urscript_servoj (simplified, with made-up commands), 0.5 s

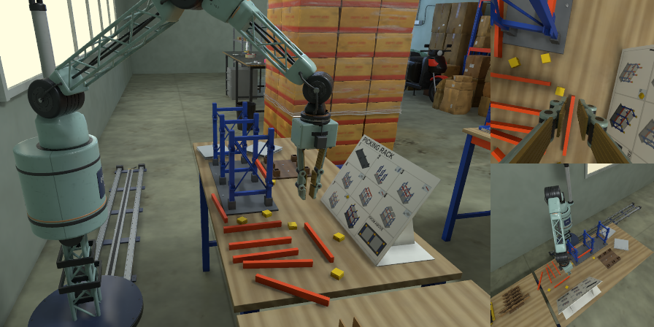R joints 33 53 77 1 51 -121, 813 -504 139, -1 2 -100, 100 -4 -1, 24. Torso joints 221. Base. Camera 294 -1469 658, 28 89 -37, 96 -29 1
servoj([0.5763, 0.9268, 1.3392, 0.0165, 0.8926, -2.1133])
rq_move(220)
set_torso([0.221])
set_base([0.000, 0.000, 0.0000])

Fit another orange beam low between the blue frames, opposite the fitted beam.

servoj([0.6469, 1.0435, 1.2111, 0.0045, 0.8851, -2.1633])
set_base([0.000, 0.000, -0.0002])
